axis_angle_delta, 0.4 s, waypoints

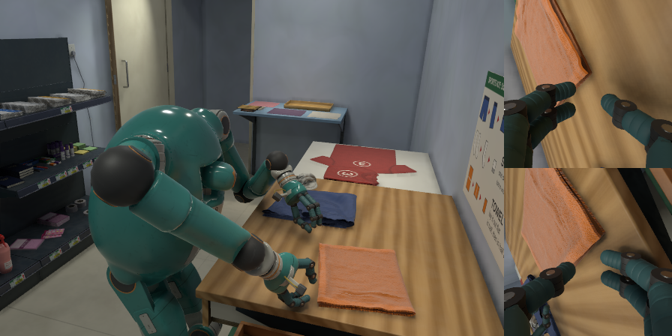R 450 -206 904, 45 61 -65, -40 -52 -76, 24, tips 0 -21 145, 12 20 146, -12 20 146. L 414 104 910, 60 -46 -65, -51 40 -76, 24, tips 0 22 145, 12 -20 147, -12 -20 147. Base. Camera 544 -1020 1476, -26 91 -33, 96 29 3

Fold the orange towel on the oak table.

right position: 0.0 0.0 0.0; rotation: 0.70 -0.70 0.12 0.2; gripper: 2.5; thumb: 0.0 0.0 0.0; index: 0.0 0.0 0.0; middle: 0.0 0.0 0.0
left position: 0.4 0.0 -0.1; rotation: -0.09 0.22 -0.97 0.5; gripper: 2.5; thumb: 0.0 0.0 0.0; index: 0.0 0.0 0.0; middle: 0.0 -0.1 0.0
base: 0.0 0.0 0.0
